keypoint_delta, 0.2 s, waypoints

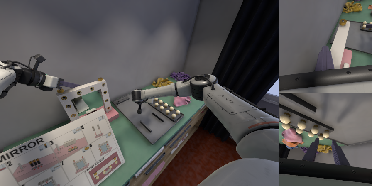R 78 461 609, 35 63 70, -90 3 43, 43. L -370 276 499, 30 61 73, 92 0 -38, 0. Base. Head -30 33. Camera 567, 0 54 84, 100 0 0

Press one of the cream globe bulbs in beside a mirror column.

R501534548513506478521503494 L500510499501502497501502498 B500500500 E503500
